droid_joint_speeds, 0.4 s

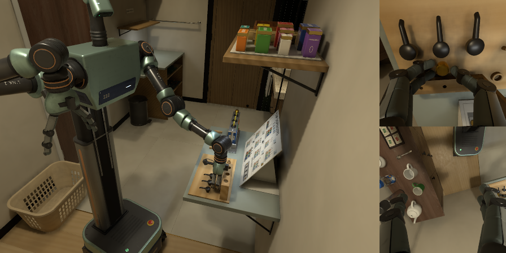R joints 27 99 126 -67 106 127, 331 -396 490, 0 0 -100, 0 100 0, 126, tips 0 -75 146, 12 74 147, -12 74 147. L joints 42 -11 36 -9 -79 -73, 604 119 27, 0 0 -100, -13 99 0, 28, tips 0 23 145, 12 -22 146, -12 -22 147. Torso joints 837. Base. Camera 916 -744 882, -42 75 -51, 87 50 3

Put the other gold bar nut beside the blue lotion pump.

[0.00, -0.01, 0.00, 0.00, 0.01, 0.00, 0.00, 0.000, 0.000, 0.000, 0.000, 0.000, 0.000, 0.000, 0.000, 0.000, 0.00, 0.01, 0.00, 0.01, 0.00, -0.01, 0.78, 0.000, 0.000, 0.000, 0.000, 0.000, 0.000, 0.000, 0.000, 0.000, 0.000, 0.000, 0.000, 0.000]
